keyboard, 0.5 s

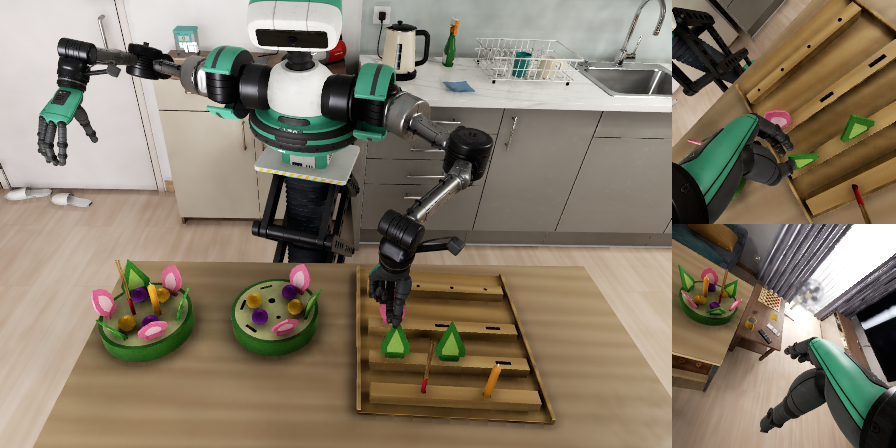R -593 538 988, 0 100 0, -26 0 -97, 96, tips 15 -12 123, 21 106 124, 4 106 125, -13 107 122, -28 104 102. L 143 703 632, -2 88 -48, -3 -48 -88, 12, tips 15 -33 124, 24 -60 126, 6 -60 126, -10 -40 66, -21 -39 59. Base. Camera 1630, 2 60 80, 100 -3 0

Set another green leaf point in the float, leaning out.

L> a1 f17 s9 x12 thumb 0 -5 0 index 0 7 0 middle 0 6 0
